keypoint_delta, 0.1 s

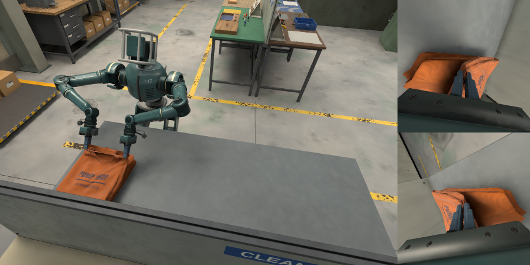R -635 978 858, -15 75 -65, 18 67 72, 5. L -391 979 798, -16 75 -64, -19 -66 -73, 7. Base. Camera 1906, 2 70 72, 100 -3 0

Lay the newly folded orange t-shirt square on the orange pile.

R500501501502503504500497498 L500500501502504503500498496 B500500500
